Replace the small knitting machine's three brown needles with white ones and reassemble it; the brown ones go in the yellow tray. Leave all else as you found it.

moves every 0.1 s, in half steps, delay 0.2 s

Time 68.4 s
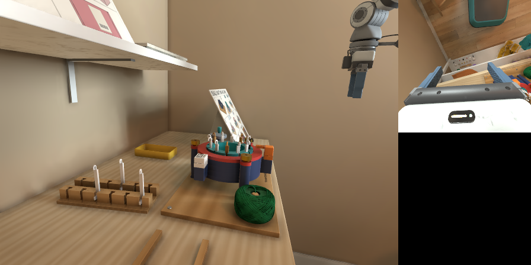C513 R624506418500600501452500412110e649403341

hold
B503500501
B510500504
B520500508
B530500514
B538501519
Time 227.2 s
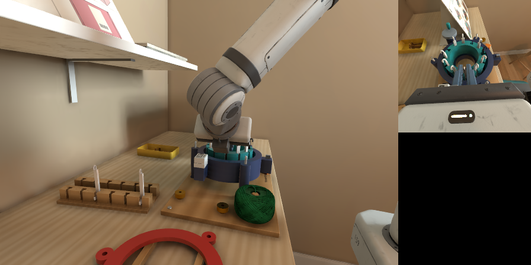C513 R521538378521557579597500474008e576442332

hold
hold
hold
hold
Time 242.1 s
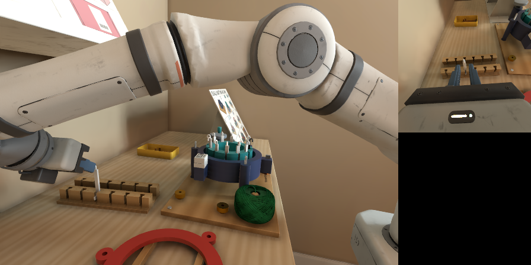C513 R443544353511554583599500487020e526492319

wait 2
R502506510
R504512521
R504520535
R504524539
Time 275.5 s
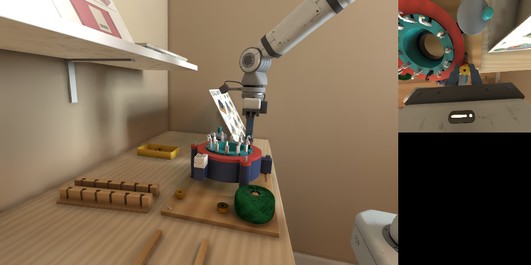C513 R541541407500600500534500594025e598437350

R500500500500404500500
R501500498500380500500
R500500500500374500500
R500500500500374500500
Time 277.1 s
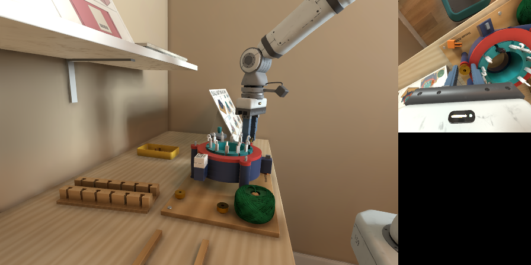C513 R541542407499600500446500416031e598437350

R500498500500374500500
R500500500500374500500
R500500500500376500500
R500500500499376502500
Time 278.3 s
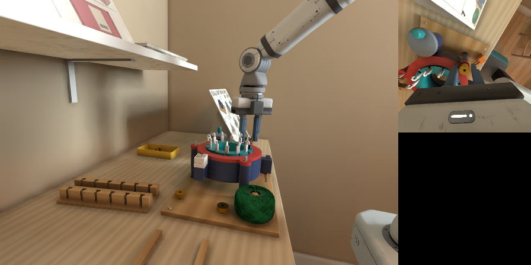C513 R541542407500600500598500521031e598437351

R500500500500514500500
R500500500500554500500
R500500500500596500500
R500500500500620500500
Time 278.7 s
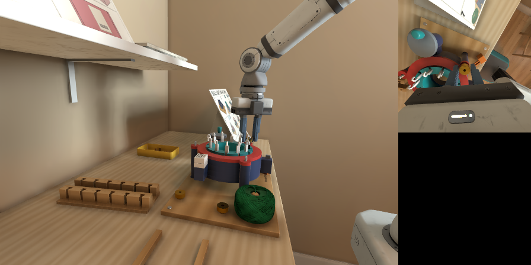C513 R541542407499600500598501517026e598437351

R500500500500626500500
R500500500498626499500
R500500500498626499500
R500500500498626499500
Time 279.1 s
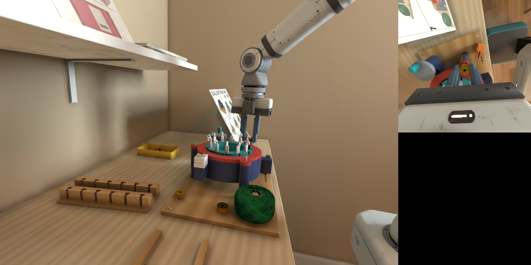C513 R541542407499600500583501444025e598437350

R500500500498624499500
R500500500498624499500
R500500500498626499500
R500500500498626499500
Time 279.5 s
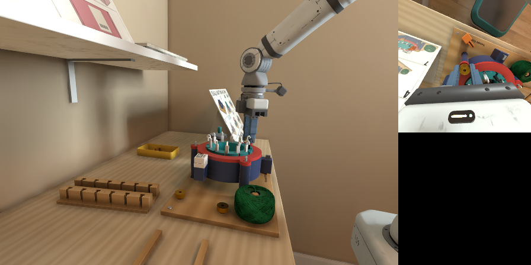C513 R541542407499600500508500400025e598437350

R500500500498626499500
R500500500498626499500
R500500500498626499500
R500500500500626500500
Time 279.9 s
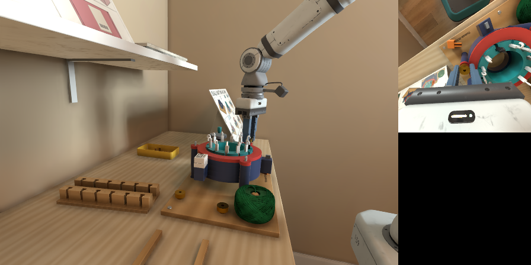C513 R541542407499600500428500431025e598437350

R500498500500626500500
R500498500500626500500
R500498500500626500500
R500498500500624500500
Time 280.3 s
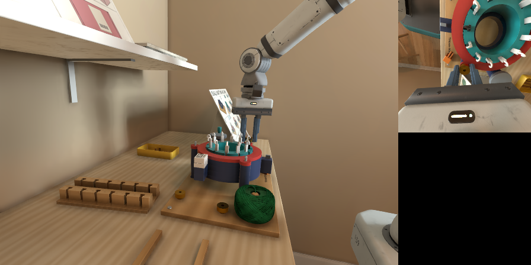C513 R541542407500600500401500514025e598437351

R500498500500624500500
R500498500500626500500
R500498500500626500500
R500498500500626500500
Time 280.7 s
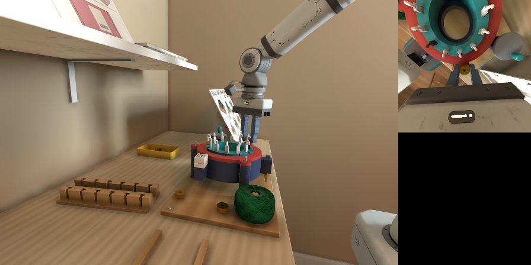C513 R541542407500600500448500586025e598437351

R500498500498616499510
R500498500498574499507
R500498500500518500500
R500498500500452500500
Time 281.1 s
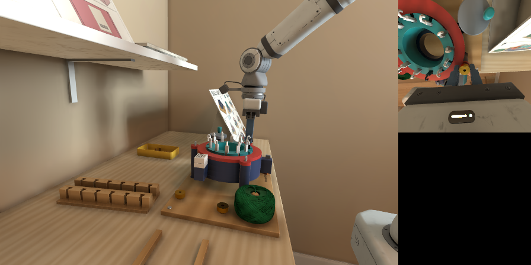C513 R541542407499600500533500595025e598437351

R501500498500402500500
R500500500500378500500
R502500501500374500500
R502500501500374500500
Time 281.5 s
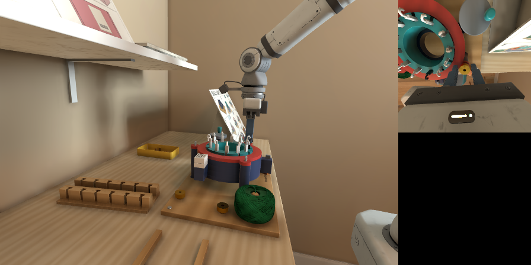C513 R541542407500600500511500599032e598437351

R500500500500374500500
R500500500499376502500
R500500500499376502500
R500500500500374500500
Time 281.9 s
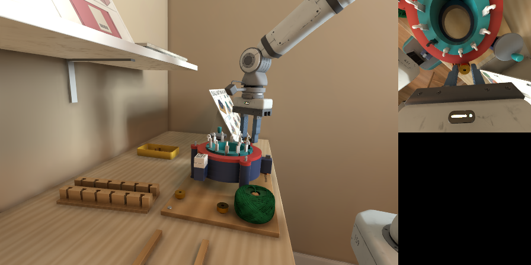C513 R541542407500600500429500570032e598437350

R501500498500374500500
R500500500500374500500
R500500500500374500500
R500498500500374500500
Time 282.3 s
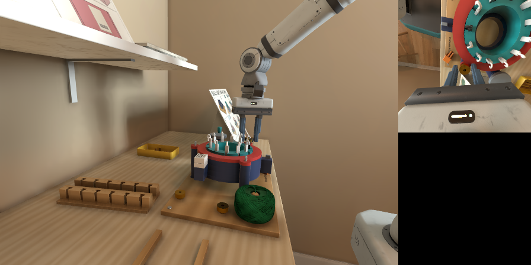C513 R541542406499600500401499489032e598437350

R500500500500374500500
R500500500500374500500
R500500500500376500500
R500498500499376502500
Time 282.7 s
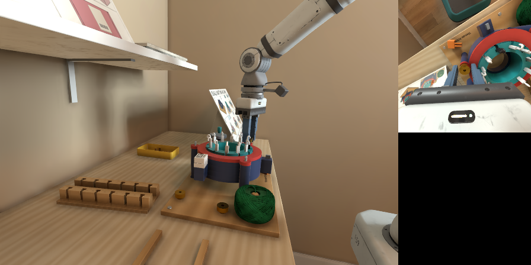C513 R541542407500600500447500415032e598437351

R500500500499374502500
R500500500502374501500
R500500500502374501500
R500498500500374500500
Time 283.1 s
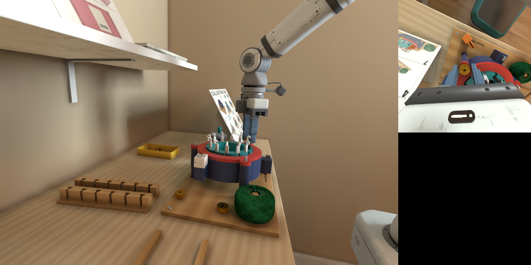C513 R541542407499600499532500405032e598437351

R500500500500374500500
R500500500500374500500
R501500498499384502500
R500500500499424502500
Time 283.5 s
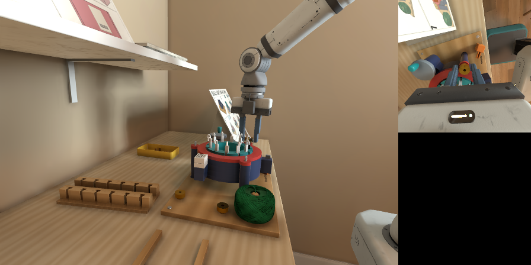C513 R541542407500600500594500467032e598437351

hold
hold
hold
R502498501500502500469
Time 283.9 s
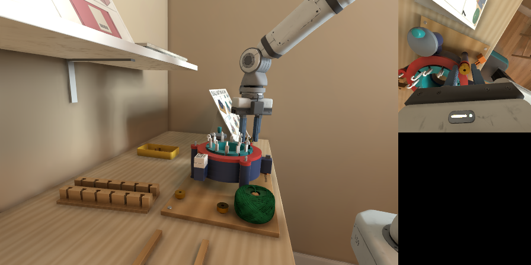C513 R541542406499600500598501522032e598437351

R500498500500514500500
R500500500500554500500
R500500500501598498500
R500500500501620498500
R500500500500624500500
